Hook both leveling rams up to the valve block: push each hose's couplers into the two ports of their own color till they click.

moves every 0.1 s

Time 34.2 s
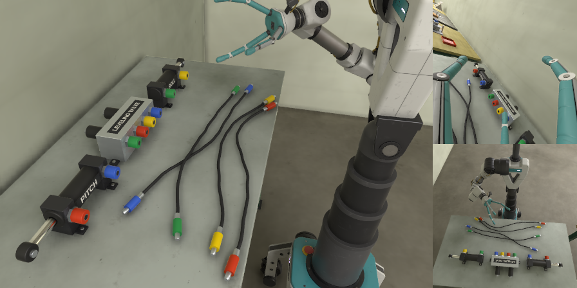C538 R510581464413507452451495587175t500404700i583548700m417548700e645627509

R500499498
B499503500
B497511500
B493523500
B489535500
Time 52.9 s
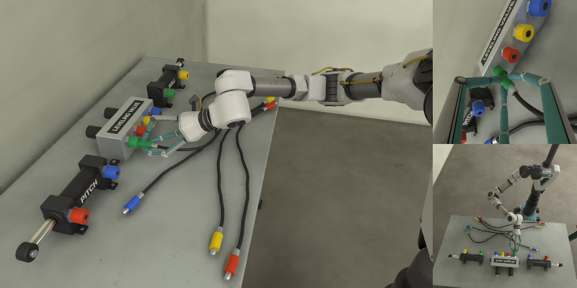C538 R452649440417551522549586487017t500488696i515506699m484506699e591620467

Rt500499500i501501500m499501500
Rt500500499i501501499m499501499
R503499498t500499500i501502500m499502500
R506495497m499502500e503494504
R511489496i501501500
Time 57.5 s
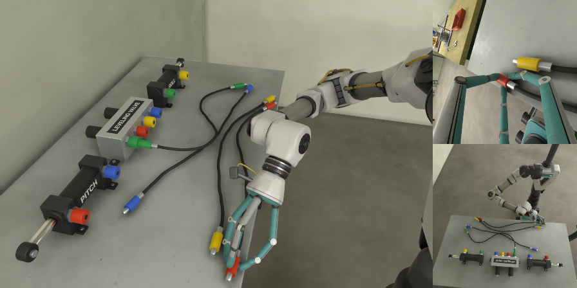C538 R511660351456564437536577553021t500482700i515506699m485506699e594621468

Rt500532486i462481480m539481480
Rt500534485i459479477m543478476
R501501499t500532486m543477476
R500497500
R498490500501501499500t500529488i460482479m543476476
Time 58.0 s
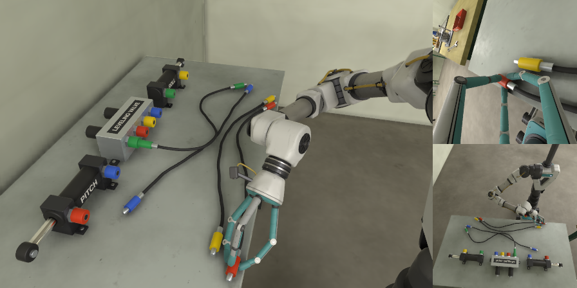C538 R510659351456564437536577553016t500487697i514502698m486508699e594621468

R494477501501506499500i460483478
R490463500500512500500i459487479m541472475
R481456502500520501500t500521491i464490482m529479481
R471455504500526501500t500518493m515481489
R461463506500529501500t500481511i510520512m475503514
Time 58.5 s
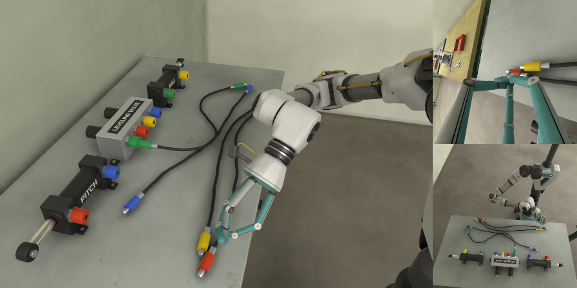C538 R502644353442564449548577542020t500510689i494483687m522500685e587621465

R468476505500522501500t500483511i509519512m476501515
R482489502t500486509i506517510
Rt500493505
Rt500496502i494511501m490495503
R501499499t500494503i497513502m487497505
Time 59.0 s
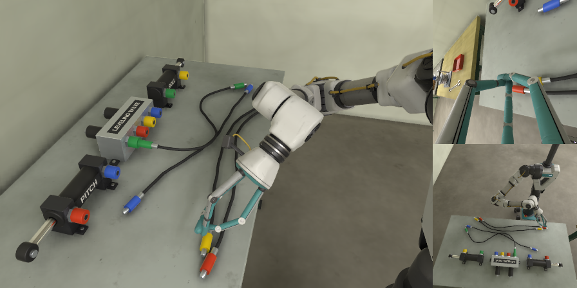C538 R495640355435563458553577535009t500504696i502487696m515502693e579624460

Ri498513503m485498506
Ri498513503m486498506
Rt500493503i499514503m484499505
Ri500515503m483499505
hold
Rm483499506
Ri500514503
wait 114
R501500499500497500500t500492503i502512503
R502502500500494500500t500488503i505513503m480501506
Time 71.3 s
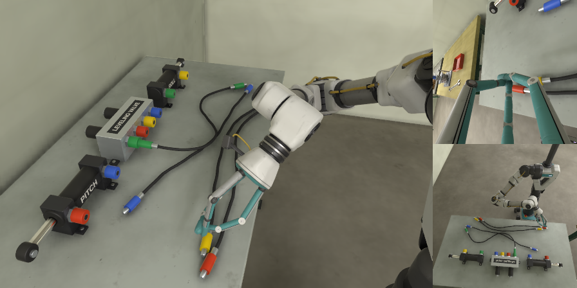C538 R495640355436563457552577536009t500504697i502487696m515502694e579624460

R503505502500489500500t500479503i513518503m471506506
R504508502500485499500t500474503i520522503m467514506
R504510503500481499500t500474503i518523503m469512505
R505511504500479500500i509512500m485505500
R505512505500479500500m494499500
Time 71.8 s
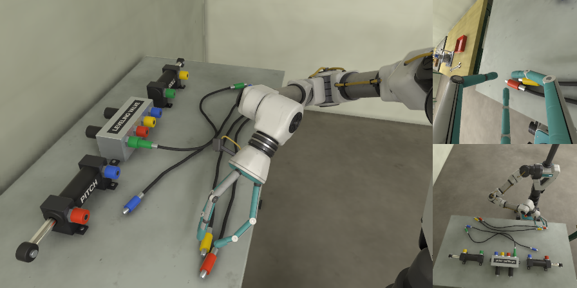C538 R497644356449564443543577548038t500475700i523511699m479514699e585619466

R505512504500479500500
R504511503500479500500
R503509502500480500500
R502506501500484500500
R502503500500489500500
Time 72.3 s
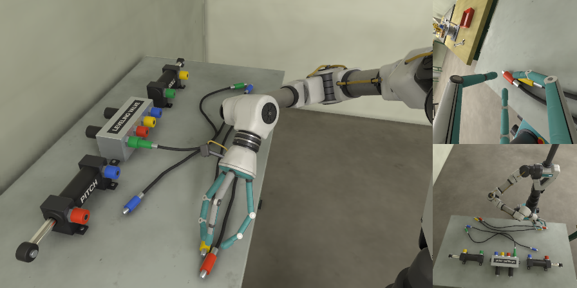C538 R500649357467564431528577558039t500474700i523513699m478513700e587618468

R501501499500494500500
hold
R501499499
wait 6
R499501496t500502499i499499500m502499499
R497502492501499500500t500507499i493496499m508496498
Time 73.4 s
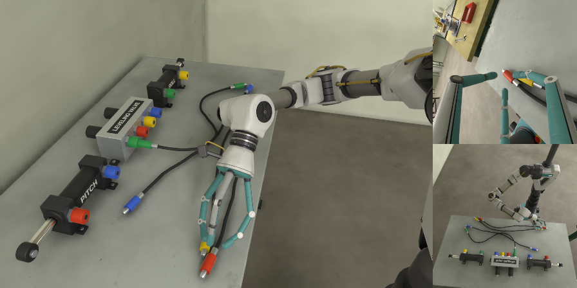C538 R500649357469564430526577559039t500474700i523513699m478513700e586618467

R495504486t500501500i499499500m502499500
R494506482t500504499i495497499m505497499
R494508479t500497501i502501501m496502501
R493510480i502501501
R494512482t500497501
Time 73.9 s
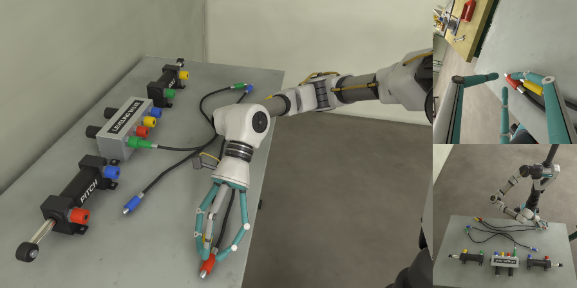C538 R497652350470565430525576559033t500477700i520511699m481511699e580622463

R495514485
R498514490
R500513496500500501500
R503510503
R505506509
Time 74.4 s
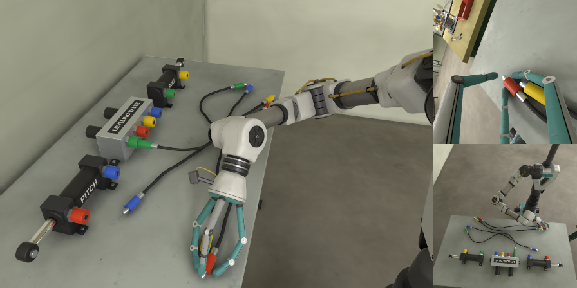C538 R496659347470565430525576559035t500476700i521512700m479512699e579625460

R506501512
R507501514i500502500
R507500515m499502501
R507500515i500503500m499503501
R507500515m499504501
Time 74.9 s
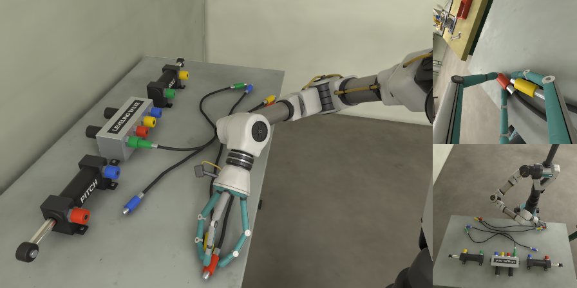C538 R498659353469564430525577559034t500476700i521510699m479510699e585623464

R506500512i501504501
R504500506m500505501
R500500498
R497501491i501505501
R495501486m499505501
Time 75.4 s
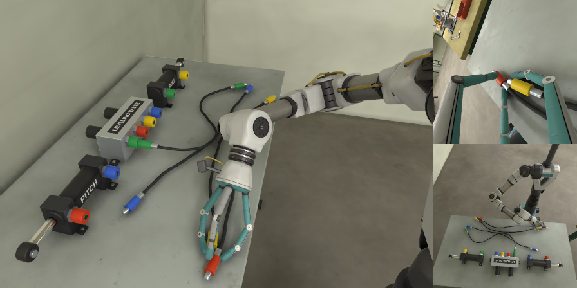C538 R499659355469564430525577559034t500476700i521511699m480511699e587622465

hold
R499502492m498505501
hold
hold
Rm498506501
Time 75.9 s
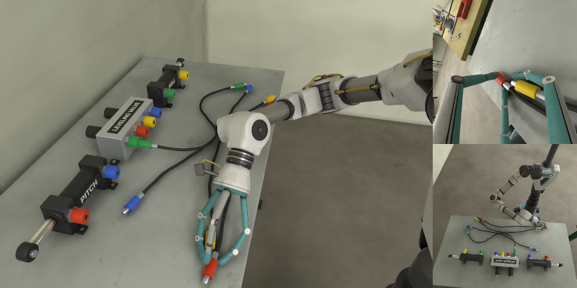C538 R498659353469564430525577559034t500476700i521512699m480511699e585623463

Ri502505501m497506501
R502501496500497499500
R503500494500495499500
R503501492500493499500
R502501490500494499500i501504500m496505501
